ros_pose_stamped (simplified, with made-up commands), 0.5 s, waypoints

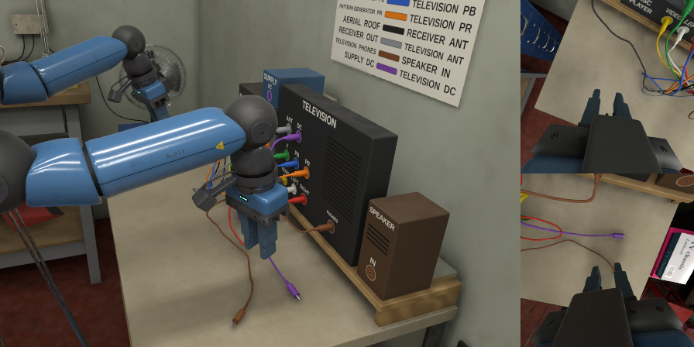R 482 -184 895, 14 7 -99, 38 -92 -1, 27. L 428 338 933, 33 8 -94, 25 -97 0, 27. Base. Camera 235 -730 1308, 36 83 -43, 92 -38 5
right_pose: {position: {x: 0.4825, y: -0.1842, z: 0.8948}, orientation: {x: -0.978, y: -0.195, z: -0.076, w: 0.018}}
right_gripper: {position: 0.0266}
left_pose: {position: {x: 0.4276, y: 0.3383, z: 0.9329}, orientation: {x: -0.977, y: -0.126, z: -0.172, w: 0.021}}
left_gripper: {position: 0.0266}
base: {forward: 0.0000, left: 0.0000, turn_left: 0.000}

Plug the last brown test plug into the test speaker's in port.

right_pose: {position: {x: 0.4759, y: -0.1905, z: 0.8811}, orientation: {x: -0.851, y: -0.517, z: -0.080, w: 0.051}}
left_pose: {position: {x: 0.4281, y: 0.3380, z: 0.9332}, orientation: {x: -0.977, y: -0.125, z: -0.173, w: 0.022}}
base: {forward: -0.0005, left: -0.0001, turn_left: 0.001}
